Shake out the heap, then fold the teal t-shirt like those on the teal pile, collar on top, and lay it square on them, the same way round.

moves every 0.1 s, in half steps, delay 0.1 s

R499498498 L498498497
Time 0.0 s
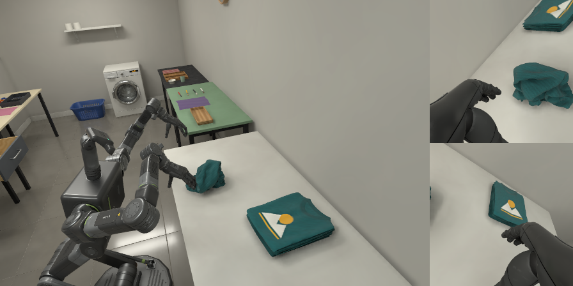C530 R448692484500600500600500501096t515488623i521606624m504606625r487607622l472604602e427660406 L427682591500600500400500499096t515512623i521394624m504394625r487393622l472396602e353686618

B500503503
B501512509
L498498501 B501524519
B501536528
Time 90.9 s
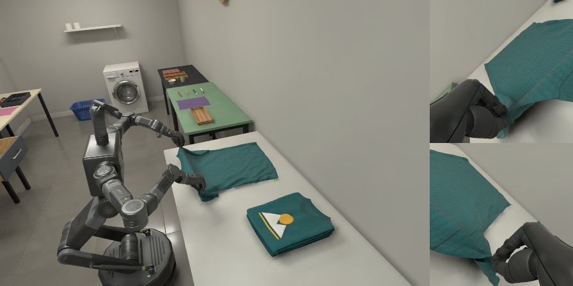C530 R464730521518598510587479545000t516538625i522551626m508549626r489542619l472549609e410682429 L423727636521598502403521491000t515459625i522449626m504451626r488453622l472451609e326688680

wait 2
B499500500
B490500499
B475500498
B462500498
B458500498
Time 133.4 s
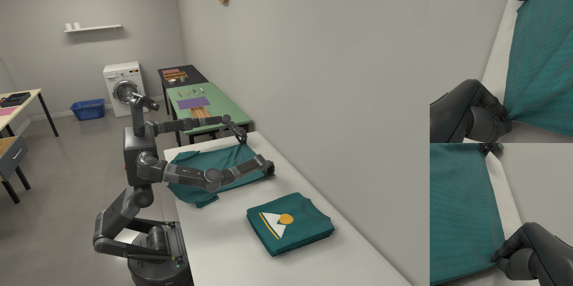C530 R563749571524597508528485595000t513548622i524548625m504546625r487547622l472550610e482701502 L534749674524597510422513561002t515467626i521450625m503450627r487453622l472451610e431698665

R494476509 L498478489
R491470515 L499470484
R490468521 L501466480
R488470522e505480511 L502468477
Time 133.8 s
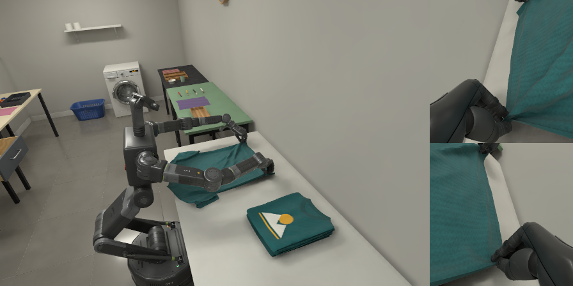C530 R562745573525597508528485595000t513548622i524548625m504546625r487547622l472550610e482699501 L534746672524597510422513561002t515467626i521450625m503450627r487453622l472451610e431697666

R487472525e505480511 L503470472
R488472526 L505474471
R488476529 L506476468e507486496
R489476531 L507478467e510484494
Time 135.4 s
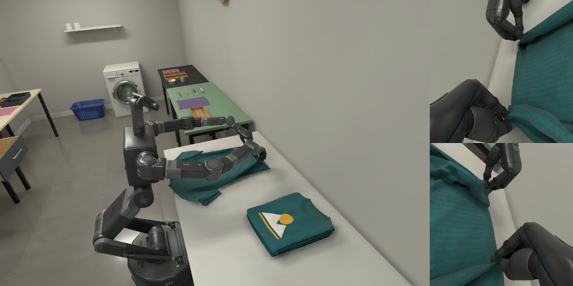C530 R554740598524597508528485595000t513548622i524548625m504546625r487547622l472550610e483695516 L542740647524597510422513561002t515467626i521450625m503450627r487453622l472451610e436694660

R489524524 L504524473
R489526524 L505524475
R490524518 L505522478
R493518512 L502518484
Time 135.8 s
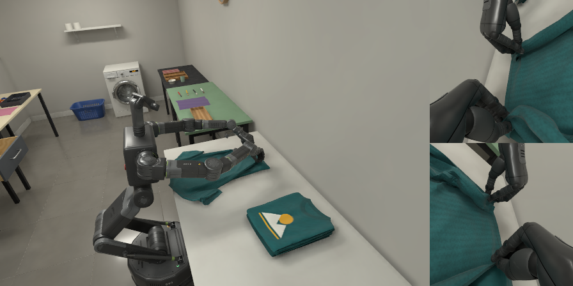C530 R552745604524597508528485595000t513548622i524548625m504546625r487547622l472550610e482697520 L544745642524597510422513561002t515467626i521450625m503450627r487453622l472451610e438697656

R494510506 L500510488
hold
hold
hold
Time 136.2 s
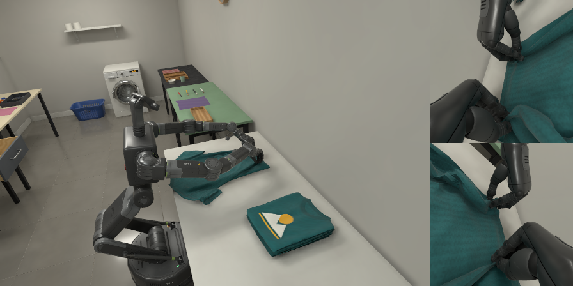C530 R552748606524597508528485595000t513548622i524548625m504546625r487547622l472550610e481699522 L545748639524597510422513561002t515467626i521450625m503450627r487453622l472451610e438698654

hold
R497498502t503512495m501496498r500501500
R496500505t503504498i497496498m500502499r500506500l499505500
Rt502489501i498509500m499513500r500513500l499512501
Rt502480502i499516501m500516501r500515500l500519501
Rt502476503i499517500m500513501r501510499l501514500
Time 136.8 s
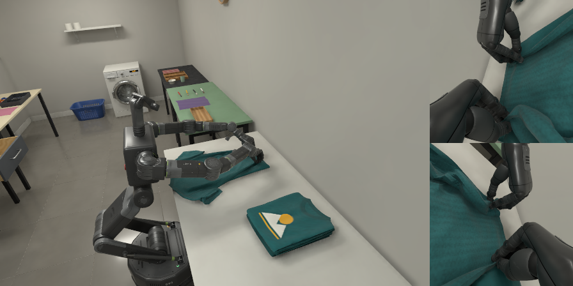C530 R552748607524597508528485595000t513549621i523550626m503549624r487552622l471554610e481699523 L544748640524597510422513561002t515467626i521450625m503450627r487453622l472451610e438698654

Rt503475504i498515499m500512502r500509500l501507499
Rt500492500i499506499m501506500l501503499
Rt500499500i499501500
Rt500503500
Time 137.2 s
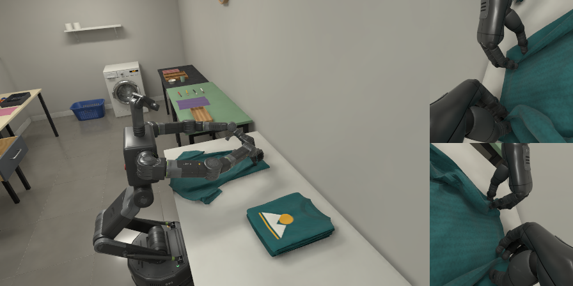C530 R552748607525597508528485595027t515524624i521568625m504565626r488565622l472568610e481699523 L544748640524597510422513561002t515467626i521450625m503450627r487453622l472451610e438698654

hold
Ri500499500
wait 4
R496498498
hold
hold
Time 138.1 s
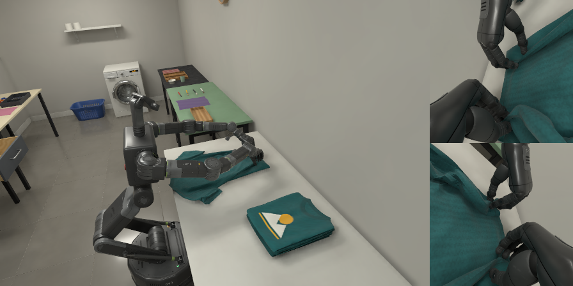C530 R552748607525597508528485595024t515527625i521567625m504566625r487566622l473569609e481699523 L544748640524597510422513561002t515467626i521450625m503450627r487453622l472451610e438698655

R496496498
hold
hold
R498490501
R496480505
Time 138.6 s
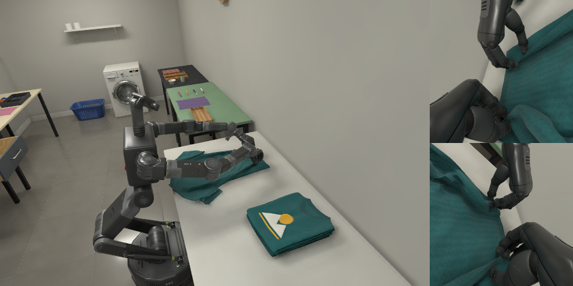C530 R551748606525597508528485595024t515527625i521567625m504566625r487566622l473569609e481699523 L544748640524597510422513561002t515467626i521450625m503450627r487453622l472451610e438698655

R495466508e504478507
R493458507
R492450503
R490448495499498503500
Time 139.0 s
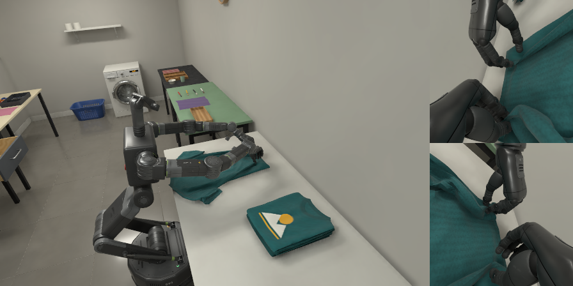C530 R551743608525597508528485595024t515527625i521567625m504566625r487566622l473569609e482695523 L544748640524597510422513561002t515467626i521450625m503450627r487453622l472451610e438698655

R490442473499498506500
R490438452497496509500
R491442434497496509500
R490450425495496508500
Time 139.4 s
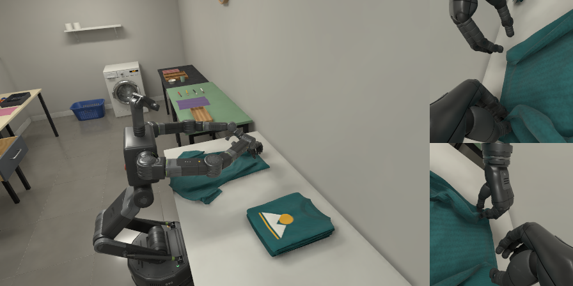C530 R549732604521597507527487595024t515527624i521567625m504566625r487567622l473569609e484690518 L544748640524597510422513561002t515467626i521450625m503450627r487453622l472451610e438698655

R490458421497496507500
R490460418497498507500e501482435
R492464417497498507500e497480436
R491466420499498506500
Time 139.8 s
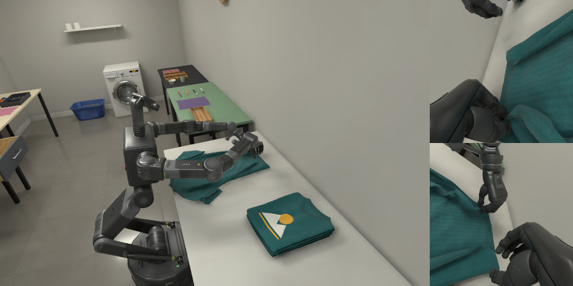C530 R548724588516598505525491596024t515527624i521567625m504566625r487567622l473569609e484687504 L544748639524597510422513561002t515467626i521450625m503450627r487453622l472451610e438698655

R491476434
R493482452498498504500
R497490476
hold
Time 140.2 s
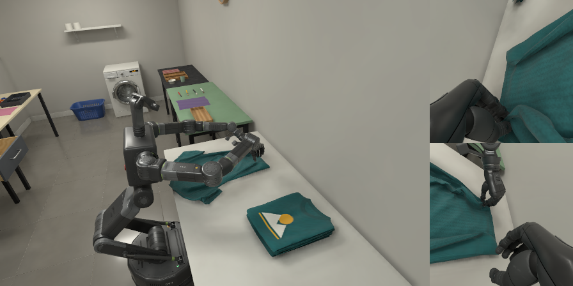C530 R546719575514599505524492597024t515527625i521567625m504566625r487567622l473569609e483685493 L544748639524597510422513561002t515467626i521450625m503450627r487453622l472451610e438698655

hold
R497496499
R497496499
L497492502
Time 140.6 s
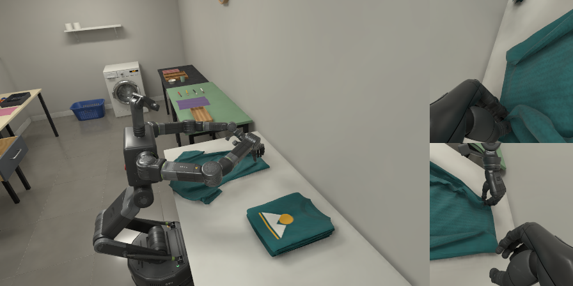C530 R546718574513599504524493597024t515527625i521567625m504566625r487567622l473569609e483684493 L545748639524597510422513561002t515467626i521450625m503450627r487453622l472451610e438698655

L494486506
L493474512
L490466518e496478512
L489462524
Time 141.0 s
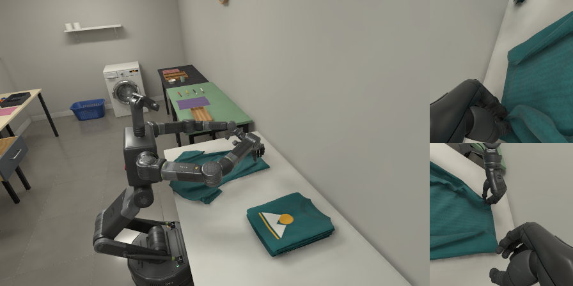C530 R546718574513599504524493597024t515527625i521567625m504566625r487567622l473569609e483684493 L544746641524597510422513561002t515467626i521450625m503450627r487453622l472451610e438697656

L488462529
L486472533
L486480537
L484492541
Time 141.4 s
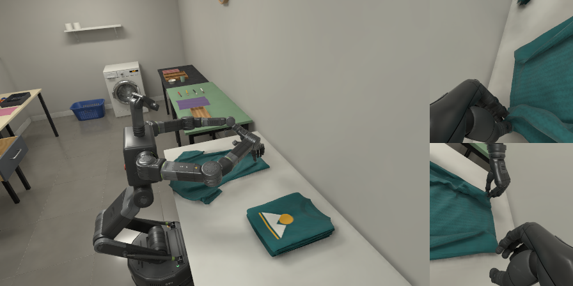C530 R546718574513599504524493597024t515527624i521567625m504566625r487567622l473569609e483684493 L542739646524597510422513561002t515467626i521450625m503450627r487453622l472451610e436693660

L482496542
L482498542
L482498542
L484500541
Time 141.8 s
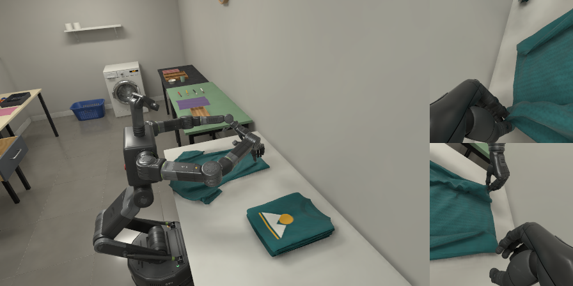C530 R546718574513599504524493597024t515527625i521567625m504566625r487567622l473569609e483684493 L540738655524597510422513561002t515467626i521450625m503450627r487453622l472451610e433694663

L483500544
L484504541
L483508540
L483516537
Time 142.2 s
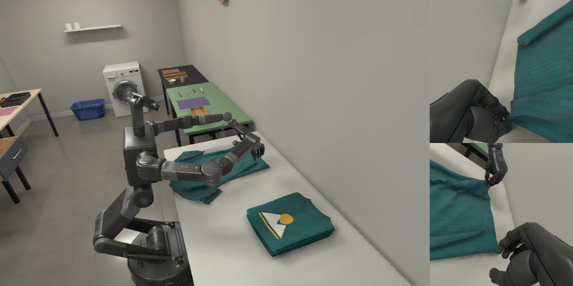C530 R546718574513599504524493597024t515527624i521567625m504566625r487567622l473569609e483684493 L537739663524597510422513561002t515467626i521450625m503450627r487453622l472451610e431694666

L484520534
L484524531
L484528531
L487526525
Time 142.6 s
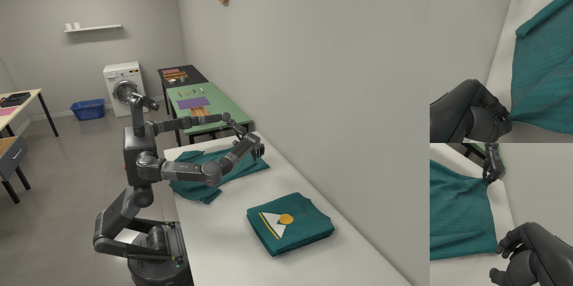C530 R546718574513599504524493597024t515527624i521567625m504566625r487567622l473569609e483684493 L534743671524597510422513561002t515467626i521450625m503450627r487453622l472451610e430696667

L490520518
L492512510
L495504503
hold
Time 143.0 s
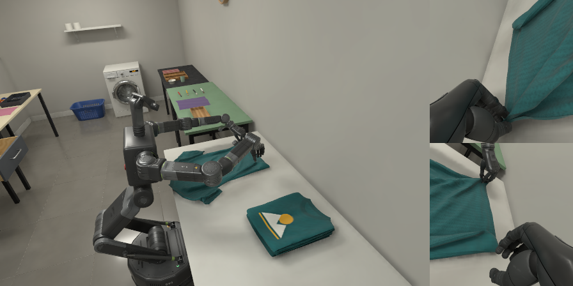C530 R546718574513599504524493597024t515527625i521567625m504566625r487567622l473569609e483684493 L533748675524597510422513561002t515467626i521450625m503450627r487453622l472451610e430698667

hold
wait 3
L496496498
hold
hold
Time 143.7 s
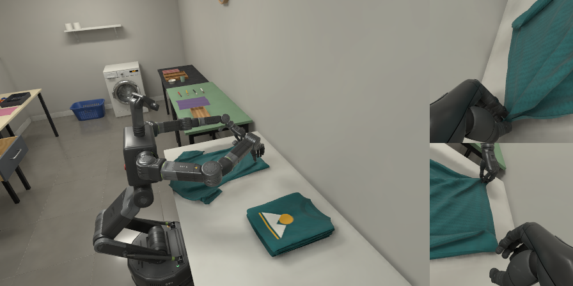C530 R546718574513599504524493597024t515527625i521567625m504566625r487567622l473569609e483684493 L533748675524597510422513561002t515467626i521450625m503450627r487453622l472451610e430698666

hold
L498500501t501488497i500504499m501503498r500498500l500498500
L499504503t500497498i501491502m501492499r499489501l499491501
Lt500507499i500483501m501484499r498476502l499480501
Lt500512499i499482499m501483499r500482500l500478500
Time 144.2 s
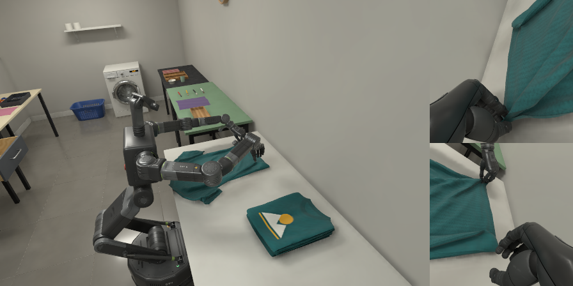C530 R546718574513599504524493597024t515527625i521567625m504566625r487567622l473569609e483684493 L533749676524597510422513561003t515466625i522448626m503449627r487450622l472448610e430698666

Lt500513500i499483500m500488499r501490499l501485499
Lt500507500i500492499m500492499r501494499
Ll501498499
Li500501499
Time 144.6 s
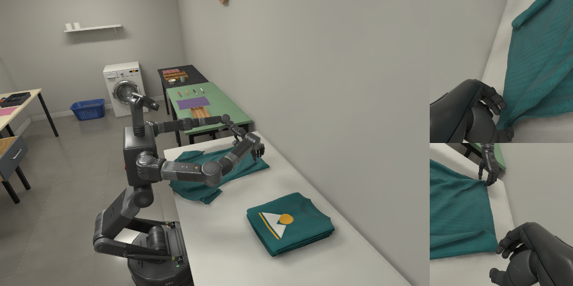C530 R546718574513599504524493597024t515527624i521567625m504566625r487567622l473569609e483684493 L533749676524597510422513561033t515477624i521428626m504431625r487432622l472427610e431698665

hold
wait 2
R497498495t500495500i500505500m500506500r500506500l500505500 L496488500t500505500i500495500m500494500r500495500l500494500
R495498492t500489500i500511500m500511500r500511500l500511500 L495476503t500508500i500492500m500492500r500492500l500493500
R491498487t500488500i500512500m500512500r500511500l500511500 L494462506t500507500l500493500
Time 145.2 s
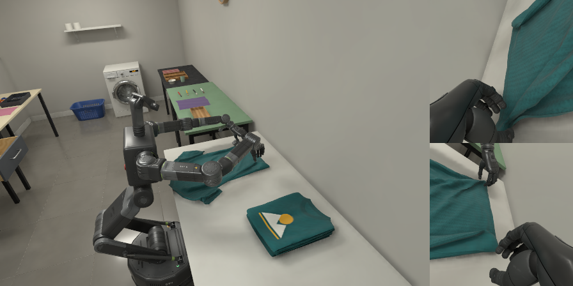C530 R546718574513599504524493597026t515526625i521567625m504568625r487568622l473570609e483684493 L533749676524597510422513561036t515479625i521428625m504428625r487427622l472425609e430698666

R488498481r500508500l500508500 L493454507
R485498474 L491450508e493474514
R480498465 L484448508
R468498450501504502500 L463444509498498504500
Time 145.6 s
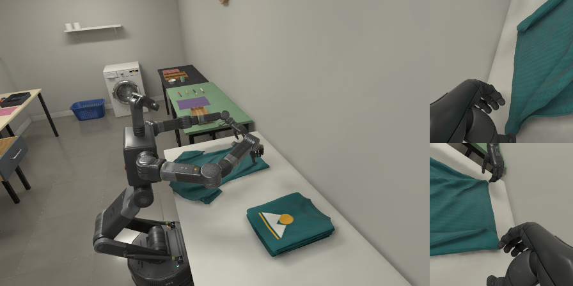C530 R545718570513599504524493597049t515515625i521579625m504579625r487579622l472582610e482685489 L532741678524597510422513561050t515486625i521421625m504421625r487421622l472419609e429695668

R457496433499508503500 L439440508495496508500
R449496424499508503500 L417446508494494509500
R448496426500508504500e465496423 L405456504494496509500
R451498431500506504500 L400468503495496508500
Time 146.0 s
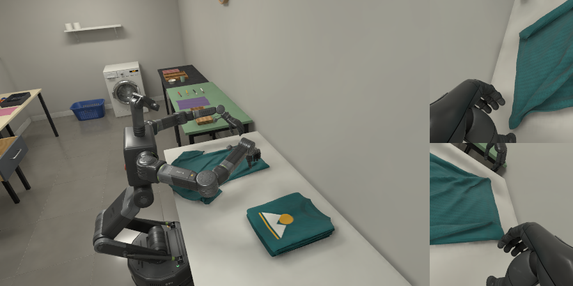C530 R537718558512599503528493596050t515514625i521579625m504579625r487580622l472582610e477686474 L522730679520598509420511559050t515486625i521421625m504421625r487420622l472419609e418691679

R454498437499506503500 L400474500495498508500e411486550
R454500439499504503500 L400478500494498506500
R454498439499504503500 L399480498496498505500
R453498438499504503500 L396482498496498505500
